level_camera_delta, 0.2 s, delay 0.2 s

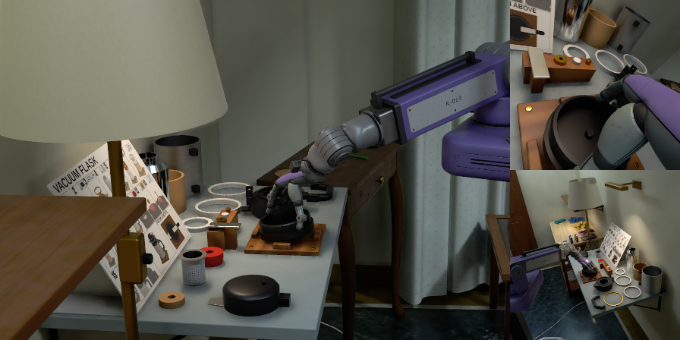R 42 633 1749, -19 98 -7, -56 -5 83, 93, tips 16 -15 120, 21 100 119, 5 109 120, -13 110 117, -29 101 99. Base. Camera 694, -1 28 96, 100 4 0

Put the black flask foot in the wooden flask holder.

R497501499498496502492t500515503i500501500m499493501r501495502l500500500 B500500500
